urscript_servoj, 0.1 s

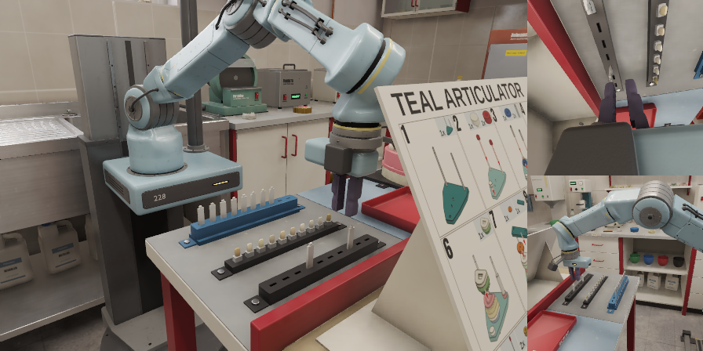R joints -19 56 -34 64 6 82 53, 708 35 84, -1 0 -100, -100 1 1, 14. Torso joints 530. Base. Camera 997 -347 283, -75 58 -32, 61 79 1
servoj([-0.3285, 0.9714, -0.5960, 1.1186, 0.1060, 1.4247, 0.9263])
rq_move(205)
set_torso([0.530])
set_base([0.000, 0.000, 0.0000])

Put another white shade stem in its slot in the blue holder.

servoj([-0.3134, 1.0058, -0.5891, 1.0698, 0.1108, 1.4316, 0.9316])
